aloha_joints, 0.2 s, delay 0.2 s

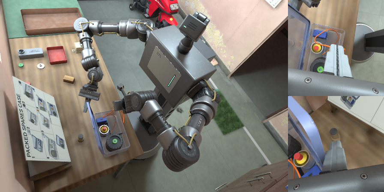R joints 66 46 -96 122 -13 -38 -99, 525 -105 163, 58 57 -57, 70 -71 0, 0. L joints 104 24 -90 124 -60 14 -87, 393 22 318, -11 -43 -89, -97 25 0, 2. Torso joints 783. Base. Camera 761 367 1169, -49 -32 -81, -78 57 26
[1.811, 0.414, -1.570, 2.167, -1.048, 0.241, -1.525, 0.01, 1.149, 0.807, -1.682, 2.126, -0.226, -0.661, -1.722, 0.00, 0.783, 0.000, 0.000, 0.000]

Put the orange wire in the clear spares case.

[1.769, 0.435, -1.637, 2.179, -1.037, 0.178, -1.585, 0.00, 1.153, 0.807, -1.681, 2.129, -0.232, -0.663, -1.715, 0.00, 0.781, 0.000, 0.000, 0.001]
